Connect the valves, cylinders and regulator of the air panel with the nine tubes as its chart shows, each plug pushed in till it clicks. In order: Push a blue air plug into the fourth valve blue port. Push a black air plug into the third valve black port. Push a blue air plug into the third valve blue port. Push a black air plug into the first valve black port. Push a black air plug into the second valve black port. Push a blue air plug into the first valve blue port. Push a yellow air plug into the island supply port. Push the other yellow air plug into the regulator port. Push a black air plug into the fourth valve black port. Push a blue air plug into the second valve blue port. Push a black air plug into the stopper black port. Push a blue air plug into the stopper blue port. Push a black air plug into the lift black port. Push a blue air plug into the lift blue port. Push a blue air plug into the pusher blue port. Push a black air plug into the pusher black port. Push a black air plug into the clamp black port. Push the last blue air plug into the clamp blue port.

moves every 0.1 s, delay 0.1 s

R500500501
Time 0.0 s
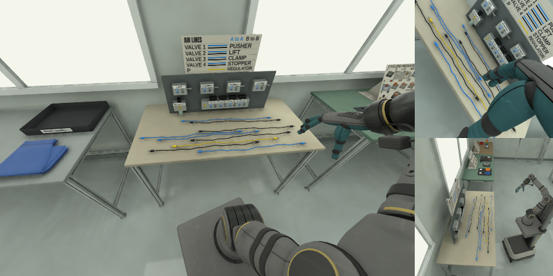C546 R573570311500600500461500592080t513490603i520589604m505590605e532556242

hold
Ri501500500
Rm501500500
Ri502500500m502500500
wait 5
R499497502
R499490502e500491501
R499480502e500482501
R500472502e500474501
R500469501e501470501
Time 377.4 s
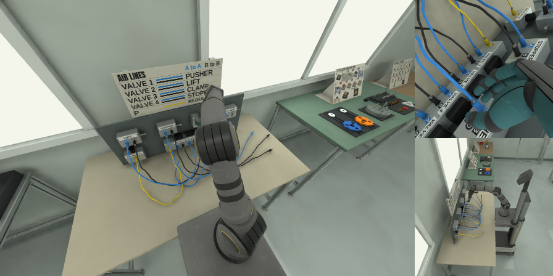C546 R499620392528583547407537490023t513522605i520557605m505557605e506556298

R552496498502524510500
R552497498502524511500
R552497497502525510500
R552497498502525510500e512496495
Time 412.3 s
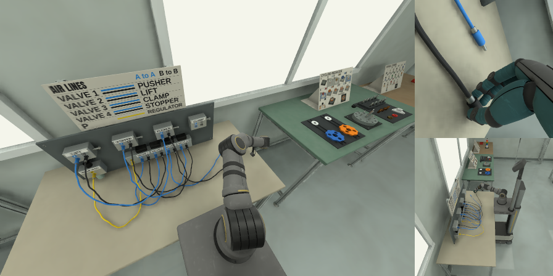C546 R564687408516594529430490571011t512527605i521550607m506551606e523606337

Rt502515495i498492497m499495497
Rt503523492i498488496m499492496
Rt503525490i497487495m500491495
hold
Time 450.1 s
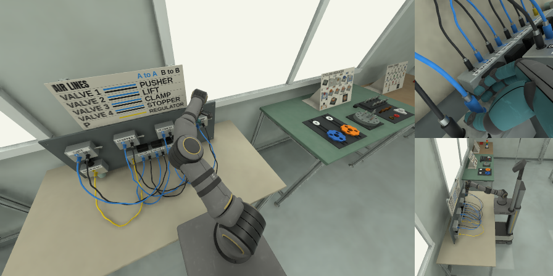C546 R484634400532584544418547468024t513521604i520557605m506558605e482584313

R498483483
R502476475e491484477
R506470469
R514462468
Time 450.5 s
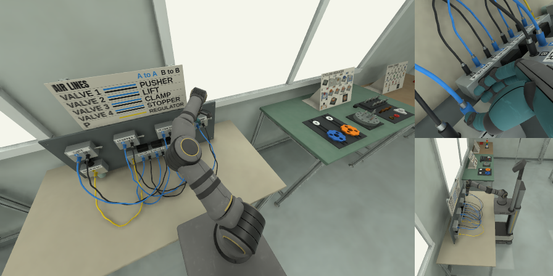C546 R484629395532584544418548468024t513521604i520557605m506557605e479579307

R523457470
R536461471e507475479
R547468471e509477481
R556479469t500501501e509479482
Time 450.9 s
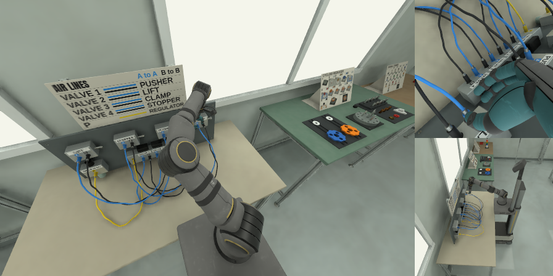C546 R491617386532584544418548468024t513521604i520557605m506557605e481572300

R561486468e511480484
R564491469e513482488
R566493471e515484493
R568494475e518486499
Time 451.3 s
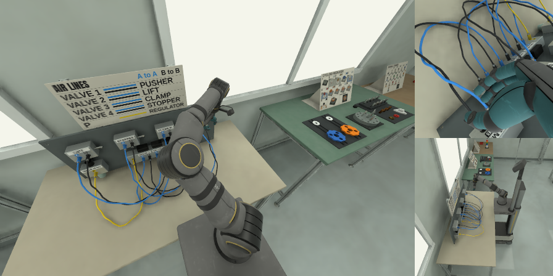C546 R508613377531584544418547468023t513522605i520557605m506557605e484566295

R568494478e520487504
R566494473e521486500
R561493467e525480490
R549495465e525478481
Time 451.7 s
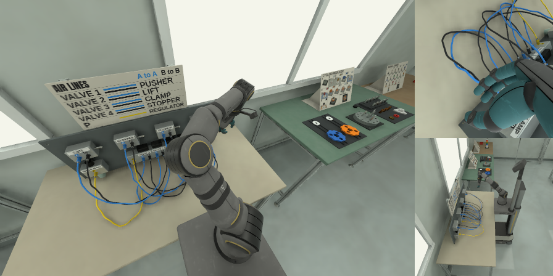C546 R529611369531584544418547468023t513522605i520557605m506557605e490561295

R535496470e523479478
R520499481e516486484
hold
R503500497
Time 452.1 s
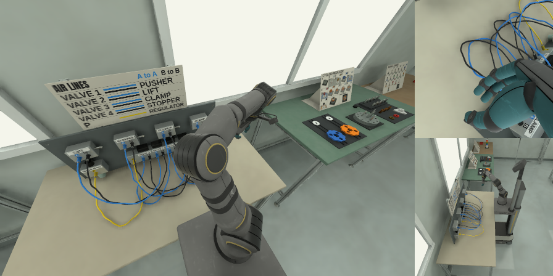C546 R539610360531584544418547468023t513522605i520557605m506557605e496556289

hold
hold
hold
hold
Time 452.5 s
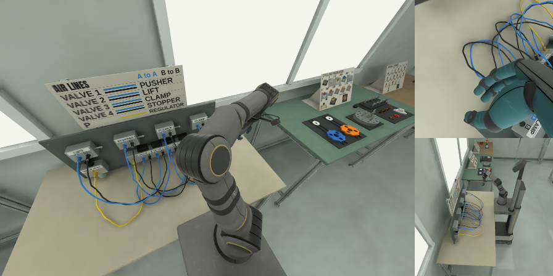C546 R540610359532584544418547468023t513522605i520557605m506557605e497556289

hold
hold
hold
hold
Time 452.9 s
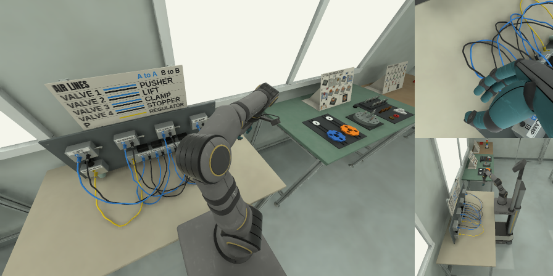C546 R540610359532584544418547468023t513522605i520557605m506557605e496556289

hold
hold
hold
hold
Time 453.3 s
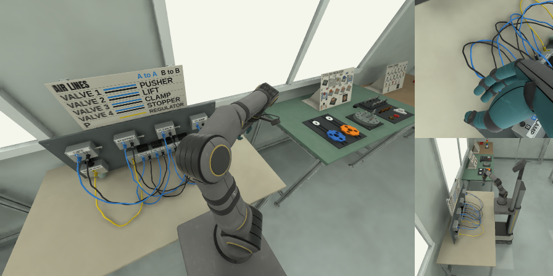C546 R540610359532584544418547468023t513522605i520557605m506557605e496556289

done
